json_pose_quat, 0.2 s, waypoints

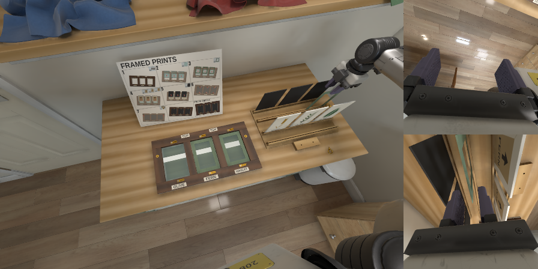R 445 -691 1005, 0 0 -100, -99 11 0, 26. L 220 380 1282, 0 0 -100, 0 -100 0, 94. Base. Head -20 66. Camera 216 -20 1521, 38 -14 -91, -34 -94 0
{"right": {"position": [0.445, -0.691, 1.005], "rotation": [0.001, -0.666, 0.746, 0.001], "gripper": 0.026}, "left": {"position": [0.220, 0.380, 1.282], "rotation": [0.000, -1.000, 0.000, 0.000], "gripper": 0.094}, "base": [0.000, 0.000, 0.000], "head": [-0.348, 1.151]}

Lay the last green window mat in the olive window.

{"right": {"position": [0.446, -0.690, 1.002], "rotation": [0.000, -0.666, 0.746, 0.001]}}
